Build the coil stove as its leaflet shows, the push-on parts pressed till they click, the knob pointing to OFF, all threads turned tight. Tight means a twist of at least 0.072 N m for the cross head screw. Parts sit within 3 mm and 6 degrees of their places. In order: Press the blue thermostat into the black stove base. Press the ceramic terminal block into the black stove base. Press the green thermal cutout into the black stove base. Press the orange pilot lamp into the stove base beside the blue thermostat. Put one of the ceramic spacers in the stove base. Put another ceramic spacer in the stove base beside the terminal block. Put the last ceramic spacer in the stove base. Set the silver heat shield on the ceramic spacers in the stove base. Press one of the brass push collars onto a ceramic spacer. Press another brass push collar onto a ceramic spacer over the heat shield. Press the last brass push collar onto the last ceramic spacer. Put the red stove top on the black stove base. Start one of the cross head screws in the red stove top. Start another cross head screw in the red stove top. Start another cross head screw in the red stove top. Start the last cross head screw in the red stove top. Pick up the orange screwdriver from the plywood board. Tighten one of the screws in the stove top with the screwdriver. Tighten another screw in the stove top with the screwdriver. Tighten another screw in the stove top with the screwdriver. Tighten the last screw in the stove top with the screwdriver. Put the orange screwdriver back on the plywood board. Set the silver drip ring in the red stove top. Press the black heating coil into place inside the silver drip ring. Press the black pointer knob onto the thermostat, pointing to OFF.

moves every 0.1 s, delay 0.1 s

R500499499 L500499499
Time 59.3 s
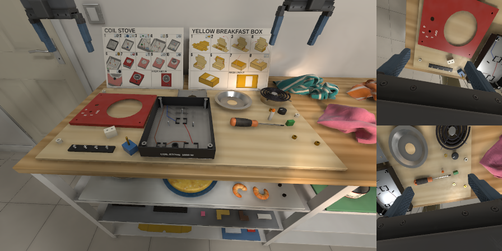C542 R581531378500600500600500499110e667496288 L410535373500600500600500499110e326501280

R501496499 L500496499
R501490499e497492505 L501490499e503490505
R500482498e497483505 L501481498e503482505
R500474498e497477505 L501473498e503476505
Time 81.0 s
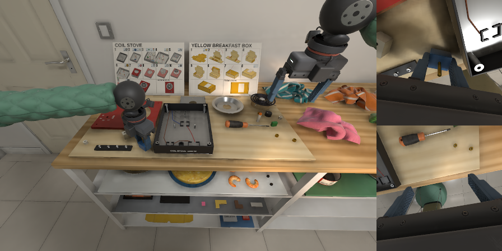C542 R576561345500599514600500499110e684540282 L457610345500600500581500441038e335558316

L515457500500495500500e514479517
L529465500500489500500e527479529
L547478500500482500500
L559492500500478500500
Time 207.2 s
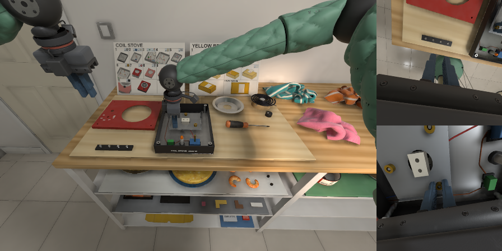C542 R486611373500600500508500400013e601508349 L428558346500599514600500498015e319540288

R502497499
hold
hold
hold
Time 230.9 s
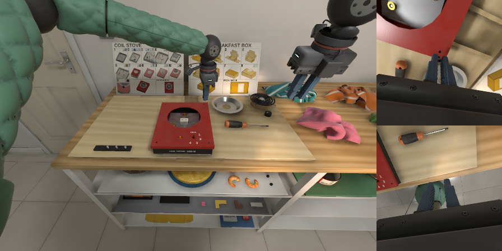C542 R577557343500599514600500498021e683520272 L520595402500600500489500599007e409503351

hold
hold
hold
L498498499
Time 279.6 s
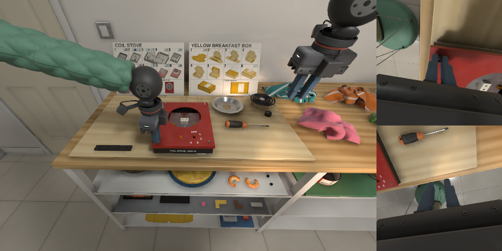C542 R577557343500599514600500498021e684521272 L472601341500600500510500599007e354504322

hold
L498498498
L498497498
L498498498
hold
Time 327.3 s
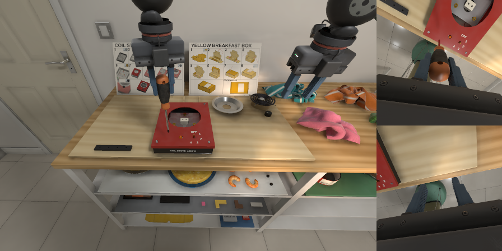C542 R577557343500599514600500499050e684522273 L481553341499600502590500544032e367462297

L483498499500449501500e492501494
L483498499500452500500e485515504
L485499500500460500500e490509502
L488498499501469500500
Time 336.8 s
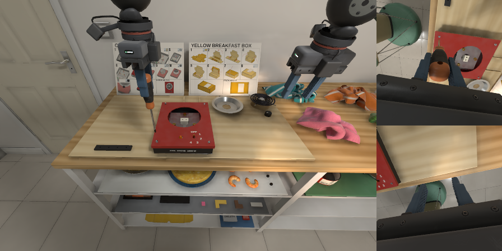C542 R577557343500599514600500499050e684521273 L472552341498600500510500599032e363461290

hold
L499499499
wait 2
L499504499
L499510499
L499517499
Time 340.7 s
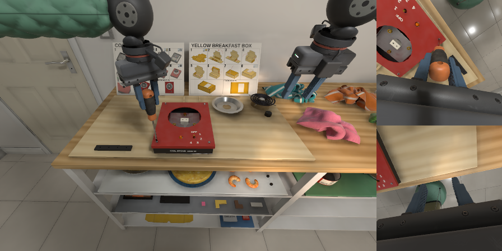C542 R577557343500599514600500499050e684522273 L472563341500600498409499459032e348512320

L499501499500558499500e502519510
L499501499500558499500
L500501499501559499500e503518510
L499501499500554499500
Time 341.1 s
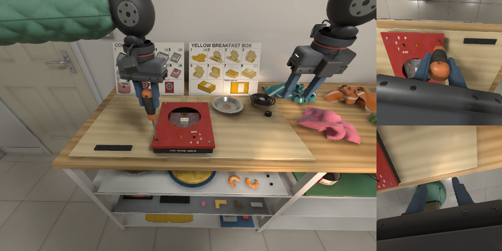C542 R577557343500599514600500499050e684521273 L472563341499600498409500540032e349518323

L499501499500535499500
L499501499501513499500
hold
hold
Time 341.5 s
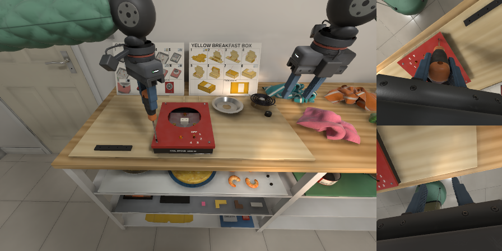C542 R577557343500599514600500499050e684522273 L472563341499600498433500574032e349521325

L499497499500496500500
L499493499500489500500e501494499
L499492499500471500500e499489496
L498494499501453500500e499485493
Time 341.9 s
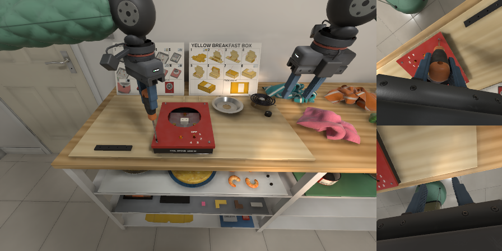C542 R577557343500599514600500499050e684522273 L472562341499600498424500566032e349518323

L498497499501444500500e499486493
L499498498500441500500
L499499499500442500500e500486494
L499499499500441500500
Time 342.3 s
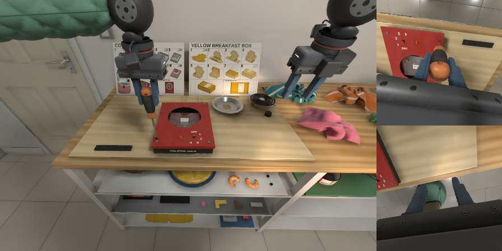C542 R577557343500599514600500499050e684522273 L472562341500600498400500491032e348512320

L498498499500441500500e500485492
L498498498500442500500e501484492
L499498499500442500500
L499499499500441500500e503483493
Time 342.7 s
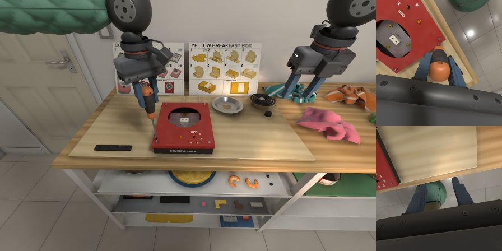C542 R577557343500599514600500499050e684522273 L472562341501600499441500419032e348505316

L499499499500442500500
L499498498500442500500e504482492
L499499498500442500500e505481492
L499499498500442500500
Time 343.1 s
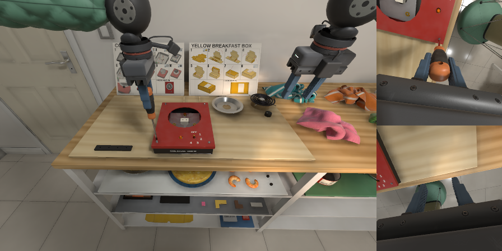C542 R577557343500599514600500499050e684522273 L472562341502600500521500402032e349496311

L499499499500441500500e508479492
L499498499500442500500
L499498499500441500500e510477491
L499499498500442500500
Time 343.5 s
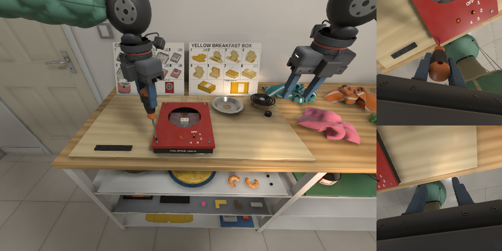C542 R577557343500599514600500499050e684522273 L472562341501600501588500452032e351487306

L499499499500441500500e512476491
L499499499500439500500
L499498499500439500500e516473490
L499498499500439500500
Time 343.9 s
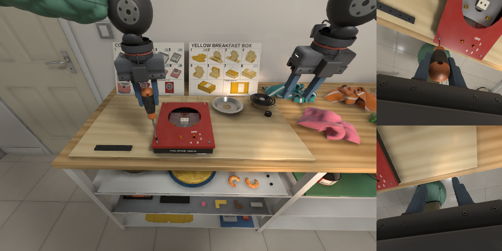C542 R577557343500599514600500499050e684522273 L472562341500600501594500535032e356476301

L499499499501445500500e517475490
L499504499
L499506499500500500500
L498505499500530500500
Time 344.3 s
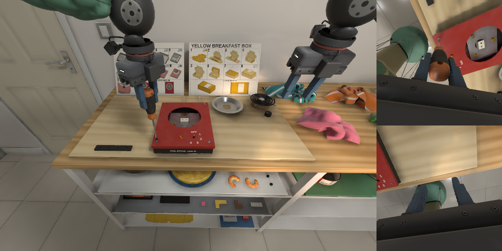C542 R577557343500599514600500499050e684522273 L472563341498600501559500581032e359470299

L498502499500551500500e489527518
L498502499500560499500
L499502499500560500500e490529519
L499502499500559500500e491527517
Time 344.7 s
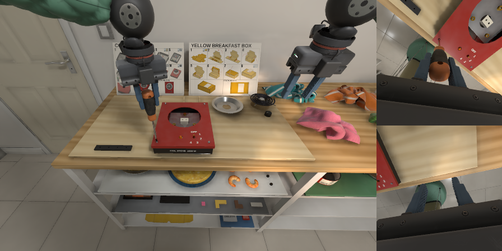C542 R577557343500599514600500499050e684521273 L472563341500600501597500525032e354481304

L499502499500560500500e492526516
L498502499500561500500
L498502499500560499500e493527515
L498502499500560499500
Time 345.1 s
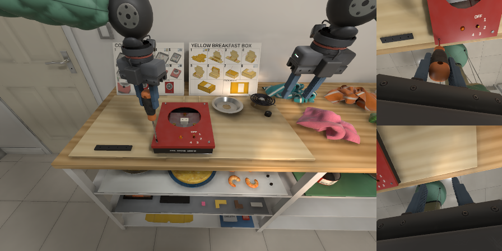C542 R577557343500599514600500499050e684522273 L472563341501600501583500444032e350491309

L499502499500560500500e496524515
L499502499500559500500
L499502499500559500500e498522513
L499502499500559500500
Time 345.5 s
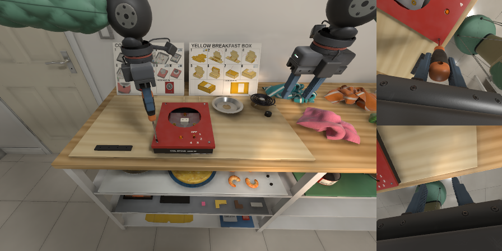C542 R577557343500599514600500499050e684522273 L472564341501600500512500401032e348500313

L499502499500560499500e499521512
L498502499500560499500
L498502499500560499500e500522512
L499502499500560500500
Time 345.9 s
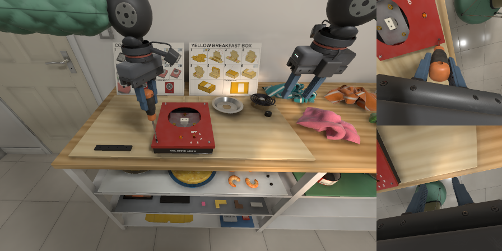C542 R577557343500599514600500499050e684522273 L472563341501600498434500425032e347507317

L499502499501560500500e502519512
L499502499500559500500
L499502499500560499500e502520511
L499502499500560500500
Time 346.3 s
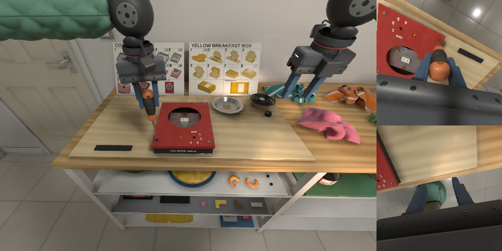C542 R577557343500599514600500499050e684522273 L472564341500600498400500501032e348514321

L499502499500559499500e502521511
L499502499500554499500
L499502499501534500500
L499502499501513500500
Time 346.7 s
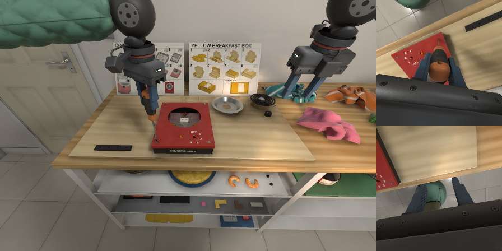C542 R577557343500599514600500499050e684522273 L472564341499600498430500571032e349520324

Le500501501
hold
hold
L498497499500496500500
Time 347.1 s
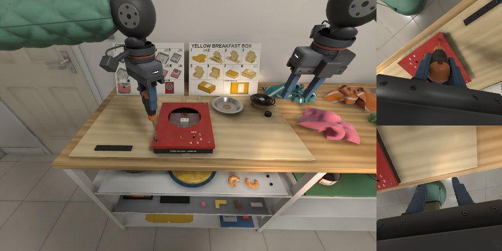C542 R577557343500599514600500499050e684522273 L472564341498600499433500574032e349520324

L498493499500489500500
L498492499501471500500
L499494498501453500500e500486494
L499497498500444500500e501484493
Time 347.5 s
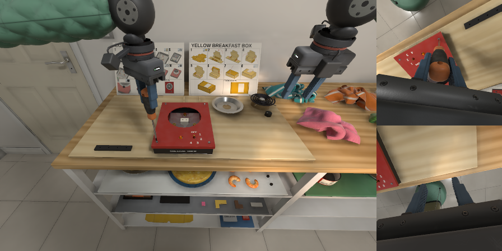C542 R577557343500599514600500499050e684522273 L472562341499600499415500552032e348516322

L499498499500441500500
L499498499500441500500e500486493
L498499499500441500500
L498498499501441500500e500484492
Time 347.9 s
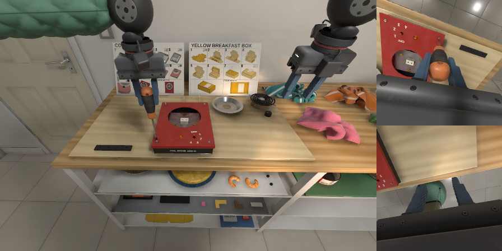C542 R577557343500599514600500499050e684522273 L472561341500600498404500471032e348509318

L499499499501441500500e501483492
L499499498500441500500
L499499498500441500500e503484493
L499498499500441500500e503481492
